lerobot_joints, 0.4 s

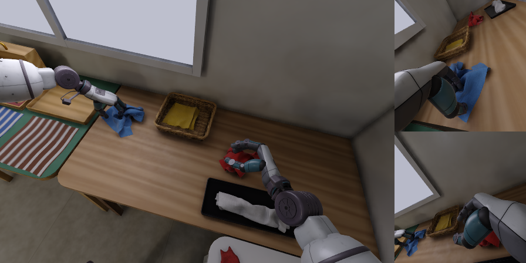R joints 100 77 -89 118 103 -12 44, 674 -216 200, 2 86 -52, 100 -3 0, 37, tips 21 29 153, 30 87 154, 6 87 154. L joints 96 72 -87 98 103 -41 -37, 690 389 22, 0 0 -100, -62 78 0, 42, tips 21 -27 153, 30 -90 154, 6 -89 154. Torso joints 410. Base. Camera 315 -219 777, 54 22 -81, 46 -88 7
{"right_j1.pos": 100.4, "right_j2.pos": 77.4, "right_j3.pos": -88.7, "right_j4.pos": 117.6, "right_j5.pos": 103.0, "right_j6.pos": -12.5, "right_j7.pos": 43.6, "right_grip.pos": 31, "right_thumb_x.pos": 21.1, "right_thumb_y.pos": 29.1, "right_thumb_z.pos": 153.1, "right_index_x.pos": 29.8, "right_index_y.pos": 87.0, "right_index_z.pos": 154.3, "right_middle_x.pos": 5.8, "right_middle_y.pos": 86.8, "right_middle_z.pos": 154.0, "left_j1.pos": 96.5, "left_j2.pos": 71.9, "left_j3.pos": -86.7, "left_j4.pos": 98.0, "left_j5.pos": 102.7, "left_j6.pos": -40.5, "left_j7.pos": -37.1, "left_grip.pos": 35, "left_thumb_x.pos": 21.2, "left_thumb_y.pos": -26.9, "left_thumb_z.pos": 152.8, "left_index_x.pos": 29.7, "left_index_y.pos": -89.6, "left_index_z.pos": 154.2, "left_middle_x.pos": 5.6, "left_middle_y.pos": -89.2, "left_middle_z.pos": 154.2, "t1.pos": 409.5, "forward.pos": 0.0, "left.pos": 0.0, "turn_left.pos": 0.0}

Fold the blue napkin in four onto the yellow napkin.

{"right_j1.pos": 100.4, "right_j2.pos": 77.3, "right_j3.pos": -88.7, "right_j4.pos": 117.5, "right_j5.pos": 102.9, "right_j6.pos": -12.5, "right_j7.pos": 43.7, "right_grip.pos": 32, "right_thumb_x.pos": 21.2, "right_thumb_y.pos": 29.2, "right_thumb_z.pos": 153.2, "right_index_x.pos": 29.7, "right_index_y.pos": 87.0, "right_index_z.pos": 154.3, "right_middle_x.pos": 5.8, "right_middle_y.pos": 86.8, "right_middle_z.pos": 153.9, "left_j1.pos": 96.1, "left_j2.pos": 71.8, "left_j3.pos": -86.7, "left_j4.pos": 97.8, "left_j5.pos": 102.7, "left_j6.pos": -40.2, "left_j7.pos": -37.4, "left_grip.pos": 36, "left_thumb_x.pos": 21.3, "left_thumb_y.pos": -26.6, "left_thumb_z.pos": 152.8, "left_index_x.pos": 29.7, "left_index_y.pos": -89.7, "left_index_z.pos": 154.2, "left_middle_x.pos": 5.7, "left_middle_y.pos": -89.0, "left_middle_z.pos": 154.3, "t1.pos": 409.5, "forward.pos": -0.2, "left.pos": -0.1, "turn_left.pos": 0.0}
